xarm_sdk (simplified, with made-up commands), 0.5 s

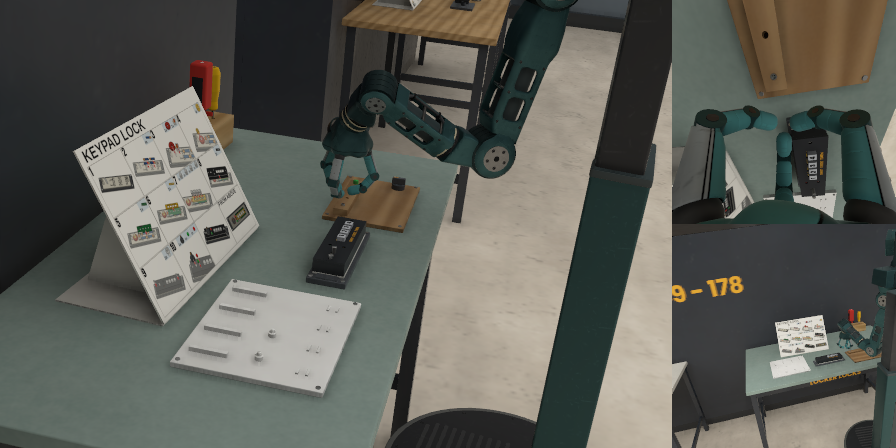R 394 131 66, 0 1 -100, -84 54 0, 17, tips 0 -17 137, 14 8 136, -15 9 137. Base. Camera -101 1746 744, 27 -87 -40, -94 -33 9
arm.set_servo_cartesian([394.0, 131.0, 66.5, 179.8, 0.5, -122.5])
arm.set_gripper_position(100)
arm.move_thumb(0.0, -17.4, 136.6)
arm.move_index(14.3, 8.3, 135.9)
arm.move_middle(-14.8, 8.5, 136.8)
base.move(0.0, 0.0, 0.0)

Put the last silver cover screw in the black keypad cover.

arm.set_servo_cartesian([406.6, 86.1, 49.5, 180.1, -0.2, -129.4])
arm.set_gripper_position(98)
arm.move_thumb(0.0, -17.5, 136.5)
arm.move_index(14.5, 8.1, 135.9)
arm.move_middle(-15.3, 8.2, 136.9)
